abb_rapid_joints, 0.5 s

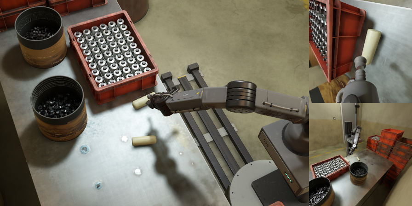R joints 18 60 -25 83 -53 24 -9, 515 -452 98, 2 -72 -69, -48 60 -64, 40. Torso joints 505. Base. Camera 1014 543 1734, -26 -49 -83, -91 41 4
MoveAbsJ [17.8,60.5,-24.6,83.4,-52.7,23.6,-8.9], vmax, fine, tool0;
g_MoveTo 40.0;
Set_torso [505.4];
Set_base [0.0,0.0,0.0];

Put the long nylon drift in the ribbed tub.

MoveAbsJ [15.0,64.1,-24.6,81.2,-56.4,22.3,-12.0], vmax, fine, tool0;
